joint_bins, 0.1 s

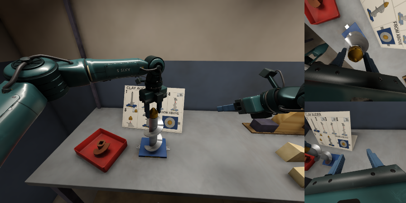R joints 117 82 -100 127 -101 56 31, 476 -283 1186, 73 27 -64, 34 -94 0, 68. L joints 110 12 -99 77 -71 90 102, 498 19 1133, 2 0 -100, 63 -78 1, 53. Torso joints 457. Base. Camera 120 5 1410, 87 4 -50, 5 -100 0

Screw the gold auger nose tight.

128 128 128 128 128 128 128 157 129 128 127 129 128 127 140 78 128 128 128 128
